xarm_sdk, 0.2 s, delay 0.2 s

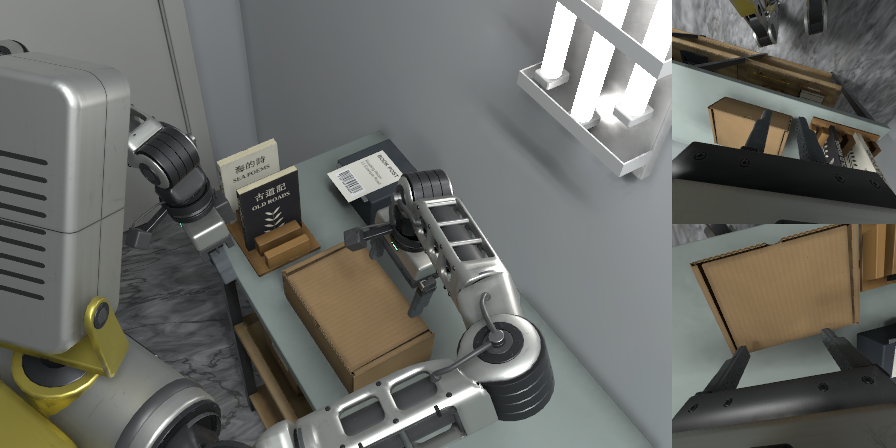R 472 -145 117, -3 14 -99, 41 90 12, 101. L 315 53 173, 6 -21 -98, 41 90 -17, 35. Base. Camera -115 -482 1073, 50 38 -77, 59 -81 -1
right.set_servo_cartesian([472.4, -145.0, 117.3, 173.3, -4.7, 156.0])
right.set_gripper_position(782)
left.set_servo_cartesian([314.7, 53.0, 173.1, -170.1, 7.9, 157.0])
left.set_gripper_position(268)
base.move(0.0, 0.0, 0.0)

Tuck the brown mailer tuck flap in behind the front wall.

right.set_servo_cartesian([513.9, -137.0, 63.8, 180.1, -0.2, 156.9])
left.set_servo_cartesian([314.7, 53.1, 172.9, -170.0, 7.9, 157.0])
